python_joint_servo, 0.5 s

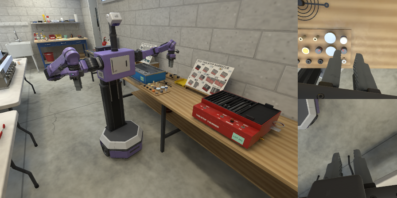R joints 125 101 84 119 -7 -163 40, 334 -457 316, 1 0 -100, 82 -58 1, 24. L joints 97 106 104 122 -28 -139 -37, 327 465 283, 1 1 -100, 95 -31 1, 24. Torso joints 693. Base. Camera 1330 -736 710, -66 59 -46, 67 74 -1
right.servo_j([2.188, 1.756, 1.466, 2.081, -0.127, -2.850, 0.702])
right.gripper.move(0.024)
left.servo_j([1.697, 1.846, 1.813, 2.137, -0.484, -2.421, -0.654])
left.gripper.move(0.024)
torso.move(0.693)
base.move(0.000, 0.000, 0.000)

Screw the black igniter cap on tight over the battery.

right.servo_j([2.181, 1.764, 1.476, 2.083, -0.117, -2.861, 0.706])
left.servo_j([1.697, 1.844, 1.813, 2.137, -0.484, -2.422, -0.652])
base.move(-0.023, 0.000, 0.035)
